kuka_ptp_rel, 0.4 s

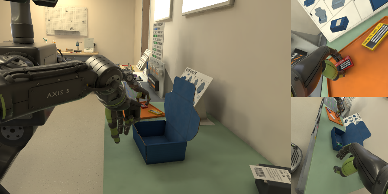R joints 64 96 -56 132 118 -55 -34, 321 -259 209, 9 8 -99, 42 90 11, 30, tips 15 24 124, 23 69 125, 6 70 126, -10 40 66, -21 39 60. L joints 49 65 -51 55 74 -42 -1, 543 615 20, 2 5 -100, -97 -24 -3, 35, tips 15 -20 124, 24 -70 126, 6 -70 125, -10 -41 58, -22 -40 53. Torso joints 454. Base. Camera 273 -841 473, 19 95 -26, 98 -18 4

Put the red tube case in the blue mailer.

R: PTP_REL {A1 0.01, A2 0.11, A3 -0.01, A4 0.06, A5 0.07, A6 0.03, A7 -0.07}
L: PTP_REL {A1 3.41, A2 2.41, A3 -2.72, A4 3.14, A5 0.29, A6 -2.23, A7 2.20}
L: GRIP(20.3)
L: SET_ring({ring_x 0.3, ring_y -1.0, ring_z -1.4})
L: SET_little({little_x -0.3, little_y -1.0, little_z -0.7})
